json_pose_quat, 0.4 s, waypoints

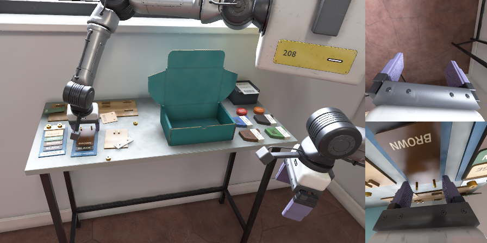R 197 -689 826, -34 -18 -92, 45 -89 1, 67. L 443 -36 963, 2 -16 -99, -100 -9 0, 94. Base. Camera 900 -199 1395, -82 -16 -54, -25 97 8
{"right": {"position": [0.197, -0.689, 0.826], "rotation": [0.048, 0.955, 0.225, -0.188], "gripper": 0.067}, "left": {"position": [0.443, -0.036, 0.963], "rotation": [0.052, 0.735, -0.673, 0.059], "gripper": 0.094}, "base": [0.000, 0.000, 0.000]}

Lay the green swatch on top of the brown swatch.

{"right": {"position": [0.187, -0.697, 0.857], "rotation": [0.066, 0.983, 0.020, -0.169], "gripper": 0.092}}
